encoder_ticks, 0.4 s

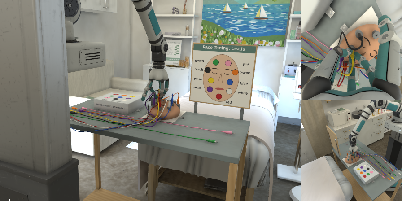R joints 9 58 84 0 38 87, 654 -94 100, 0 0 -100, -10 -100 0, 6, tips 0 -10 146, 93 -30 143, 7 10 146, -6 9 146, -94 -31 143. Torso joints 877. Base. Camera -589 -612 430, 88 40 -25, 41 -91 3
2151,2709,3004,2048,2477,3033,6,0,-10,146,93,-30,143,7,10,146,-6,9,146,-94,-31,143,877,0,0,2048

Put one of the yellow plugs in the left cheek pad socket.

2151,2730,2996,2048,2465,3034,12,0,16,125,90,-29,145,-8,-11,128,8,-11,128,-90,-29,145,877,0,0,2048
